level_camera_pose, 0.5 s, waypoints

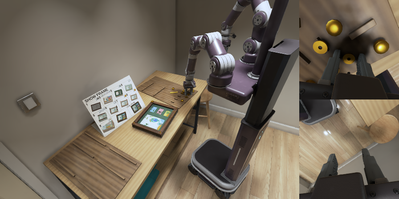R 547 553 1287, -1 100 0, -48 -1 87, 50. L 271 850 1178, 0 100 1, 100 0 5, 35. Base. Camera 870, -6 60 80, 100 9 0
R637638572499600500452499587050 L568712544500600501600500505035 B500500500

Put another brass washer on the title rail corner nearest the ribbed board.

L568713544500600501600500505017
